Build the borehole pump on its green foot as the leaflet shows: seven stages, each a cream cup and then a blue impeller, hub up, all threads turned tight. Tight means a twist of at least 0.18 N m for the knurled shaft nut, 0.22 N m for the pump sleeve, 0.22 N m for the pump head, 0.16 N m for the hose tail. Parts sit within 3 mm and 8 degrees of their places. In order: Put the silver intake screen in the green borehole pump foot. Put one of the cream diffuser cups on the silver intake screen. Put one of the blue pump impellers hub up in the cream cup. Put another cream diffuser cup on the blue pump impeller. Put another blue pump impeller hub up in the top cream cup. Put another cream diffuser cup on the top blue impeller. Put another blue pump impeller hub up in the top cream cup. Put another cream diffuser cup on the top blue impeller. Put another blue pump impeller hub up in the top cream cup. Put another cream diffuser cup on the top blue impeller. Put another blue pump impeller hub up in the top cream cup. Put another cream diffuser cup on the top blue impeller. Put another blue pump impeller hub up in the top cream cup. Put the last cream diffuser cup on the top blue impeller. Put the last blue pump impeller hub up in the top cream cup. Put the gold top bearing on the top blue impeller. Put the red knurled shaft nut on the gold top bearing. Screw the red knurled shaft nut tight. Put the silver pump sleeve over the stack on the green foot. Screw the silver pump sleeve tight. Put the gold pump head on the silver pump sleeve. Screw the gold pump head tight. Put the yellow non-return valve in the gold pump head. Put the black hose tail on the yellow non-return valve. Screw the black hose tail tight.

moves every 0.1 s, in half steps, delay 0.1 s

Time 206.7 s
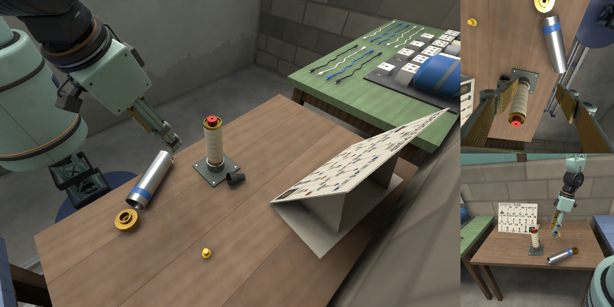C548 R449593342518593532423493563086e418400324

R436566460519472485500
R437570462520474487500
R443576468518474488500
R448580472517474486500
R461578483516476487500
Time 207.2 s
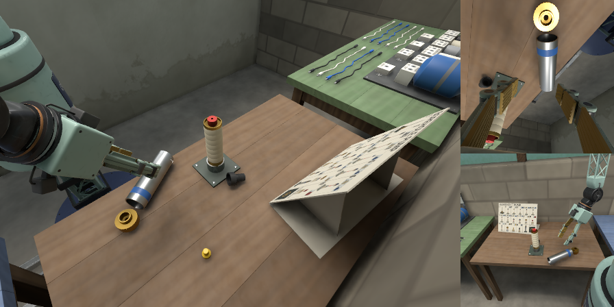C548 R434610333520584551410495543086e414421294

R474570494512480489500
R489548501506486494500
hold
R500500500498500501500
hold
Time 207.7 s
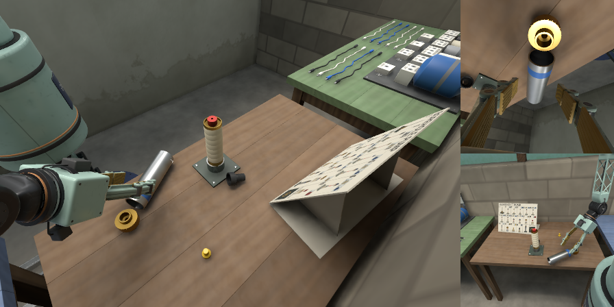C548 R428625331518576562404500527086e413442277

R500502500
R502516508
R504538516
R506552519
R506554519
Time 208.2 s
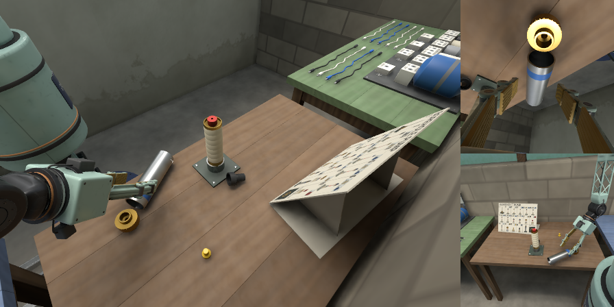C548 R428629333518576562404500528086e416446277

R504548516
R505538513
R504522507
R501508502
hold
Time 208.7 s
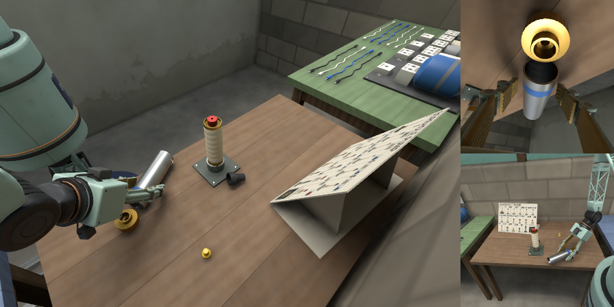C548 R429640337518576562404500527086e422458275

R500500500497500499463
hold
R500500500500500500500
hold
hold
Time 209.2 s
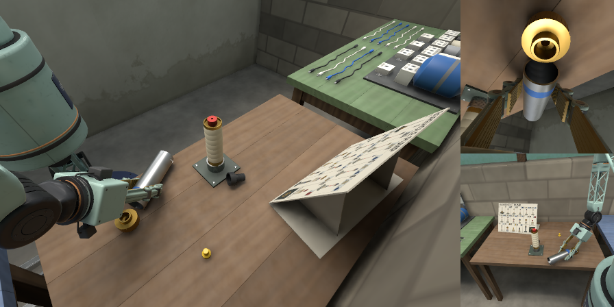C548 R429640337518577562404500528059e422458275

hold
hold
hold
R500466500
R500430500498502501500
R498410501492502507500
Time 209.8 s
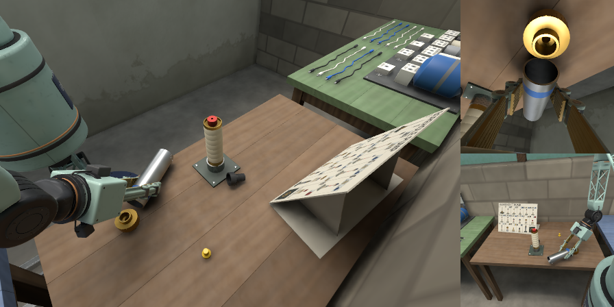C548 R429633337518577561404500529059e420450278

R501410502485504511500
R505414502483506514500
R507418505479506516500
R510422506477506517500
R511420508476506518500
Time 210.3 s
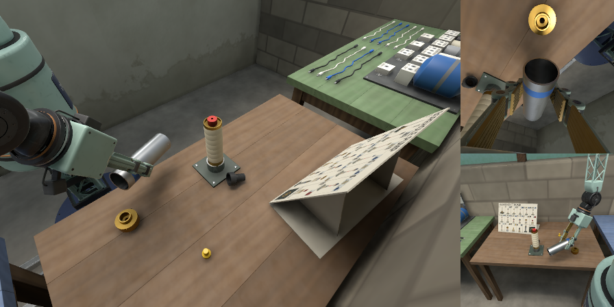C548 R431610337512590543407495535059e419416303

R514424508476508518500
R516436507481506515500
R516448507484504513500
R513454507486504512500
R514456508487504510500
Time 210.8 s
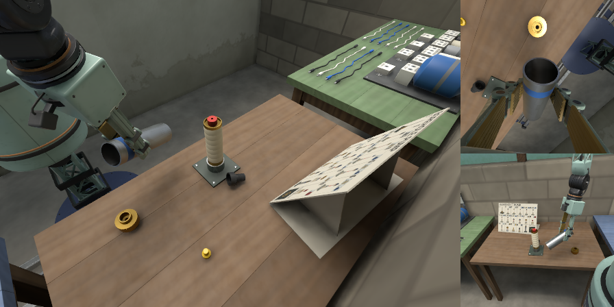C548 R434594339501597525410490542059e417395330

R516458507486504508500
R516460507487504510500
R516460507485504511500
R517458506485506511500
R521458509485506511500
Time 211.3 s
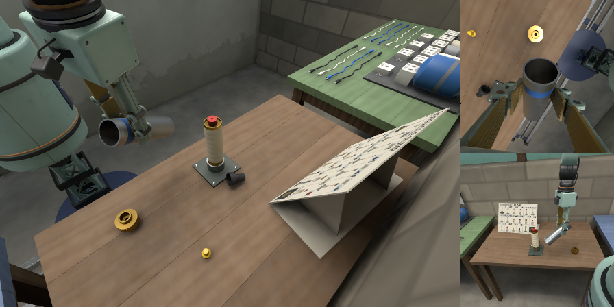C548 R438582341494599511413489548059e414385347

R522456511485504511500
R523458512484504511500
R527454512481506511500
R534446515478508514500
R543436520475508516500
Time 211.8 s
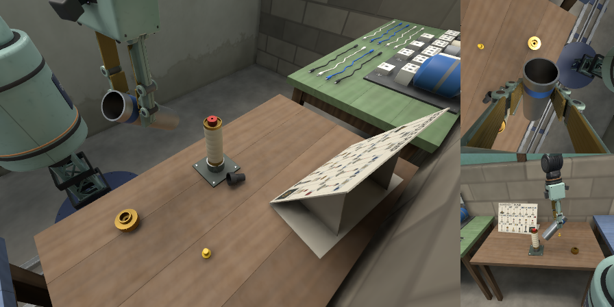C548 R444572344484599497417489554059e413380361

R550434525471508518500
R557436528470508519500
R563440531470510519500
R568448535470510519500
R573462537468510520500
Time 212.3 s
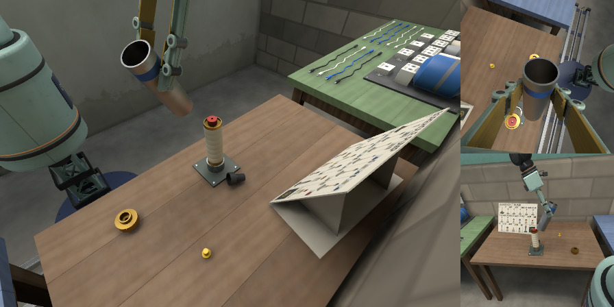C548 R459554351467590473424491564059e418380381

R577478540468510520500
R574502539470508519500
R568522535471508518500
R559538531473506517500
R549546526477506515500
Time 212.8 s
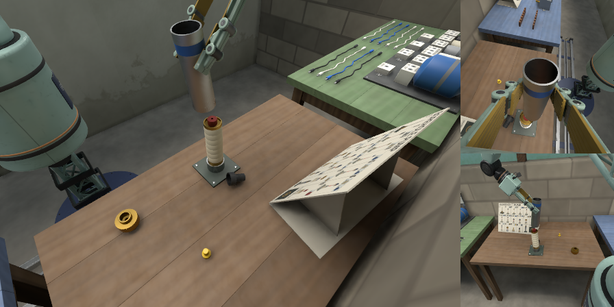C548 R478552361448572454432497573059e442399396

R529538516484504509500
R510520506493500504500
R498504501
hold
hold
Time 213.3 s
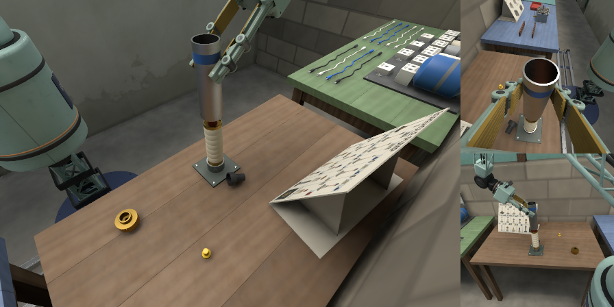C548 R483559364443564448433500574059e455414403

R500510500
R500530500
R500536500
R501528502
R501524502
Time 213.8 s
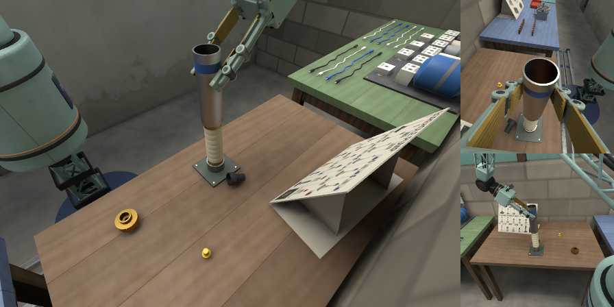C548 R483564364442564449433500575059e458418403

R500530500
R500542500
R500554500
R500562500
R500564500
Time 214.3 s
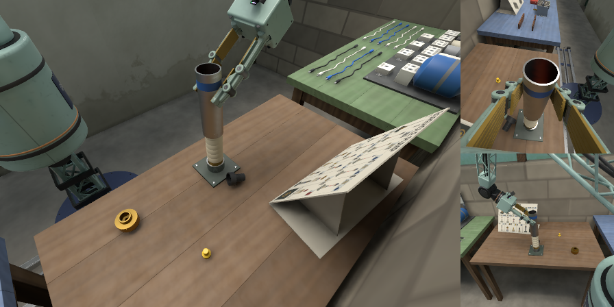C548 R483576364442564449433500575059e463425403

R500562500
R501562502
R501562502
R500562500
R500554500
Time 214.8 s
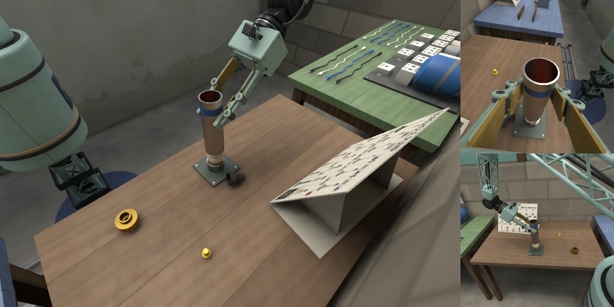C548 R483594364442563449433500575059e471438403

R500542500
R501528502
R500522500
R500514500
hold
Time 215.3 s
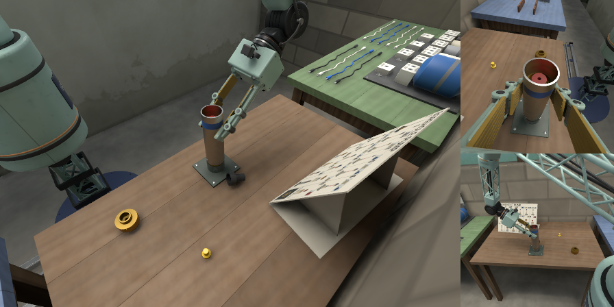C548 R483604363442564449433500575059e475446403

hold
R501502502500500500517
hold
hold
R500502500
hold
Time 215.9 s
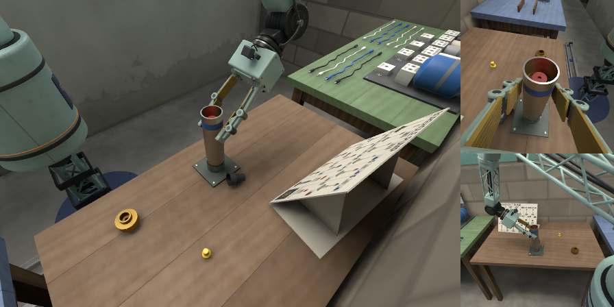C548 R483604364442564449433500575075e475447404

hold
R500498500503500496500
R500490500509500488500
R497482499518500479500
R497480499523500476500
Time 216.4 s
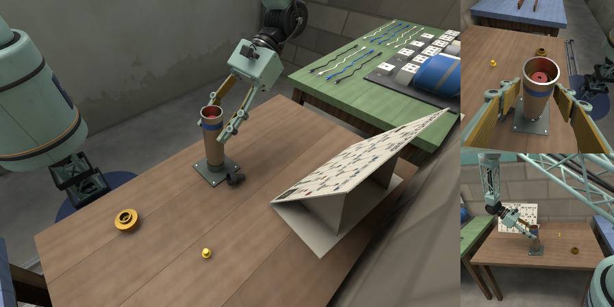C548 R483604364445567450433500574076e473443403

R499480498525500475500
R501482497525502475500
R499480498525502475500
R499482498525502475500
R497480499525502475500
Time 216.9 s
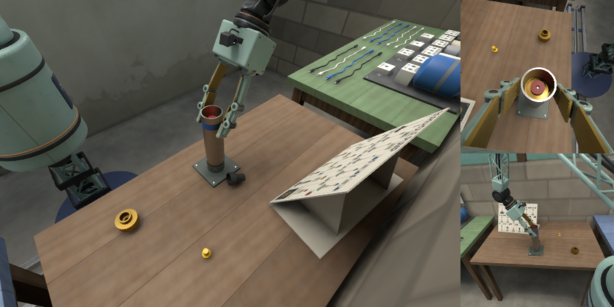C548 R483599363463586466433501574076e460421393

R499480498525500475500
R499480498525500475500
R499482498525502475500
R498482497525502475500
R498484497526500476500
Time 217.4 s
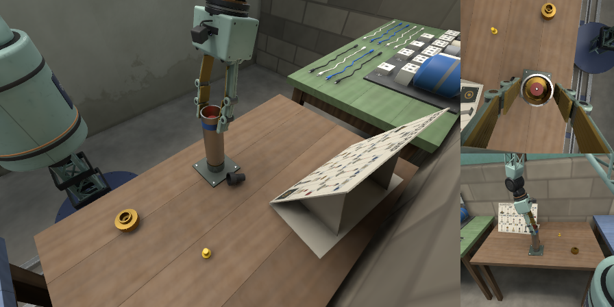C548 R482593363487598487433501574076e444401379

R498484497524494477500
R501490497516468487500
R499496498507438496500
R501502502503422501500
R500502500501420502500
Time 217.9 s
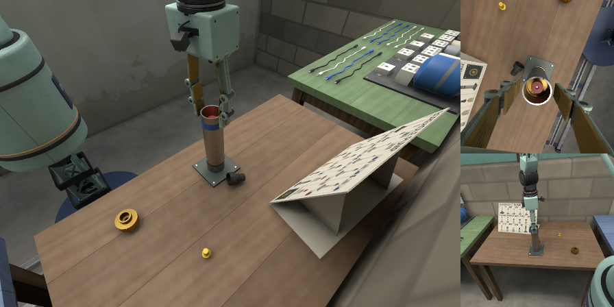C548 R482590363501600499417501556076e437397372

R500500500501420502500
R500500500500420500500
R500500500500420500500
R500500500500420500500
R500500500500422500500
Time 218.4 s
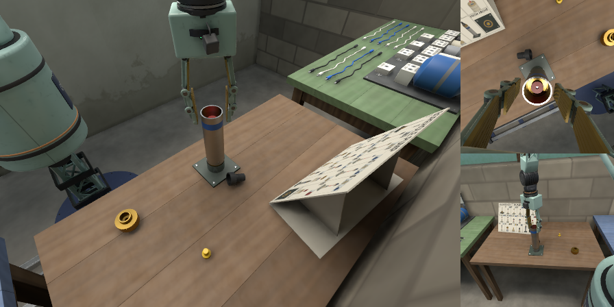C548 R482590363500600500402500482076e438397372

R500500500500422500500
R500500500500422500500
R500500500500420500500
R500500500500420500500
R500500500498422501500
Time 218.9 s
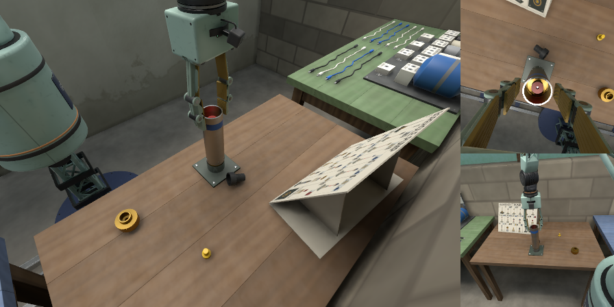C548 R482590363500600500441500419076e438397372

R500500500498422501500
R500500500500420500500
R500500500500422500500
R500500500500422500500
R500500500500422500500
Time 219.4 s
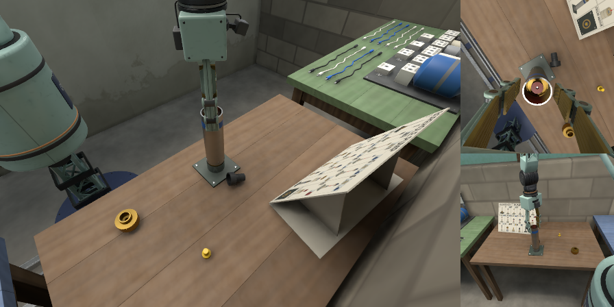C548 R482590362500600500514500401076e438397372

R499500498500422500500
R500500500500422500500
R500500500500420500500
R500500500500420500500
R500500500500422500500
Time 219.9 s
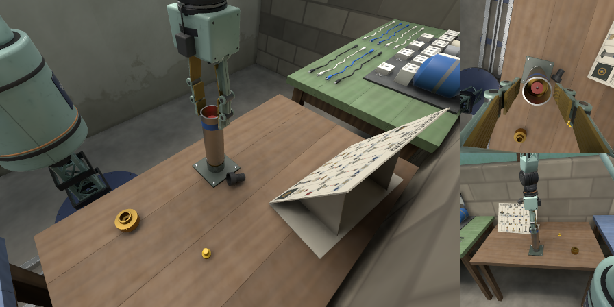C548 R482590363500600500579500438076e438397372

R500500500500422500500
R500500500500422500500
R500500500500422500500
R500500500500422500500
R500500500500420500500
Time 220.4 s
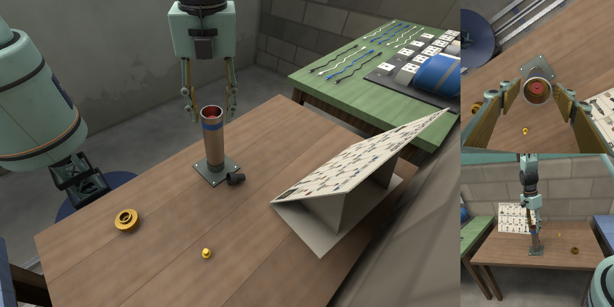C548 R482590363500600500599500517076e438397372

R500500500500420500500
R500500500500422500500
R500500500500422500500
R500500500500422500500
R500500500500436500500
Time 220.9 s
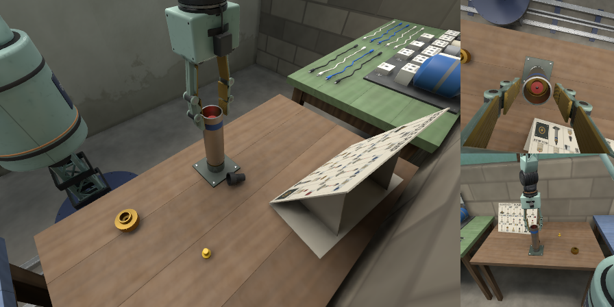C548 R482590362500600500565500576076e438397372

R500500500500468500500
hold
hold
R500500500500502500474
hold
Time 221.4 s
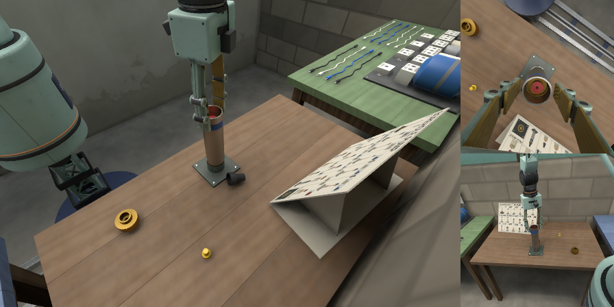C548 R482590363500600500540500592076e438397372

hold
hold
hold
hold
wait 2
R500502500500534500500
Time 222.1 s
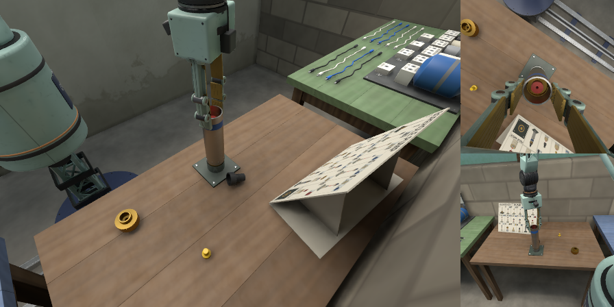C548 R482590362500600500541500591059e438397372

R500502500500568500500
R500502500500580500500
R500502500500580500500
R500502500500582500500
R500502500500582500500
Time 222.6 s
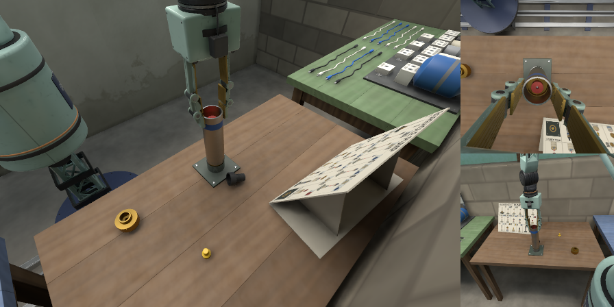C548 R482590362500600500591500542059e438397372

R500502500500580500500
R501502502500580500500
R501502502500580500500
R500502500500580500500
R500502500500580500500
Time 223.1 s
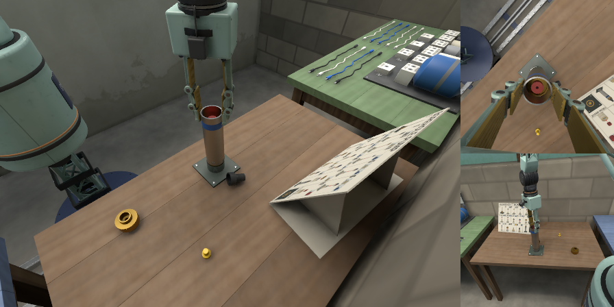C548 R482591362500600500596500474059e438397372

R500502500500580500500
R501502502500578500500
R500502500500580500500
R500502500500580500500
R500502500500578500500
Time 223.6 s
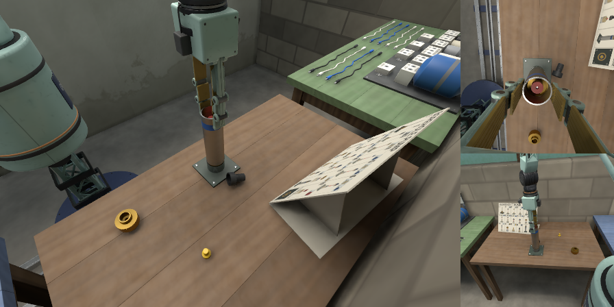C548 R482591362500600500550500414059e438397372

R501502502500580500500
R500502500500580500500
R500502500502580499500
R500502500502578499500
R500502500500578500500
